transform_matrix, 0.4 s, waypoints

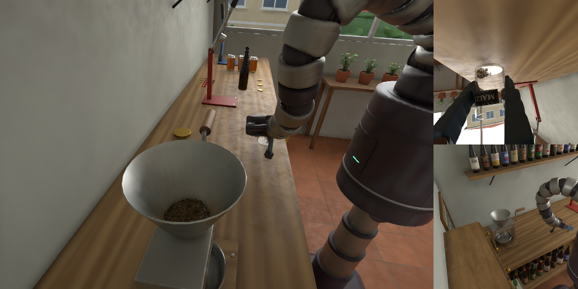R 432 -200 952, 19 -79 -58, 97 24 0, 69. Camera 514 633 1431, 9 -82 -56, -99 -14 5
matrix: -0.141 0.972 0.190 0.432 0.564 0.236 -0.791 -0.200 -0.814 -0.005 -0.581 0.952; gripper: 0.069

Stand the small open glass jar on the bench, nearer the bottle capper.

matrix: -0.144 0.972 0.188 0.431 0.564 0.237 -0.791 -0.199 -0.813 -0.008 -0.582 0.951; gripper: 0.059
